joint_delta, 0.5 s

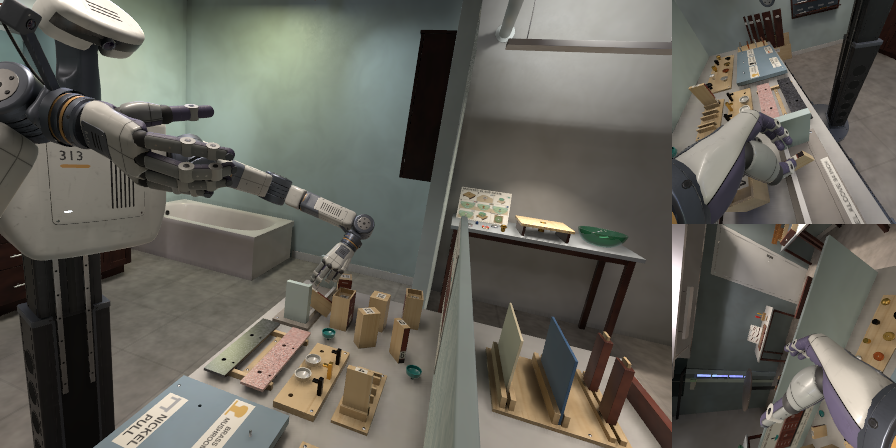R joints 53 18 -27 137 27 -89 146, 498 -18 566, 44 89 12, 83 -35 -43, 96, tips 15 -12 123, 21 106 124, 4 106 125, -13 107 122, -28 104 102. L joints -32 72 22 73 113 -102 -86, 244 562 135, -44 -13 -89, -32 95 1, 21, tips 15 -29 124, 24 -65 125, 6 -64 125, -10 -40 66, -21 -39 60. Torso joints 803. Base. Camera 878 -285 579, -55 80 -24, 80 59 11

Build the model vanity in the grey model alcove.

R499501500500500501500500 L560470410463477531462501t500500500i500500500m500500500r500500500l500500500 B500500500
